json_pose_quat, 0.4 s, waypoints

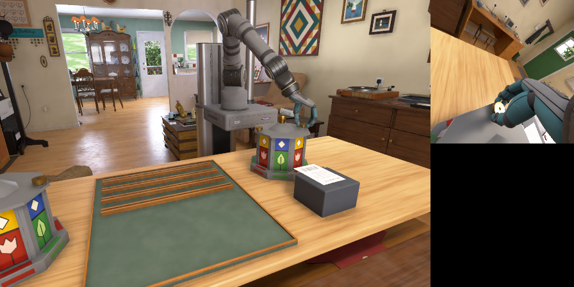R 510 39 160, -1 0 -100, 74 68 -1, 17, tips 10 22 105, 20 50 105, 6 53 105. Base. Camera 1178 -589 381, -87 38 -32, 40 92 -2
{"arm": {"position": [0.510, 0.039, 0.160], "rotation": [0.004, -0.403, -0.915, 0.004], "gripper": 0.017, "thumb": [0.010, 0.022, 0.105], "index": [0.020, 0.050, 0.105], "middle": [0.006, 0.053, 0.105]}, "base": [0.000, 0.000, 0.000]}

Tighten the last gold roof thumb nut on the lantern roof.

{"arm": {"position": [0.509, 0.038, 0.161], "rotation": [0.001, -0.662, -0.750, 0.001], "gripper": 0.001, "thumb": [0.015, 0.044, 0.098], "index": [0.019, 0.046, 0.103], "middle": [0.005, 0.043, 0.101]}, "base": [0.000, 0.001, 0.000]}
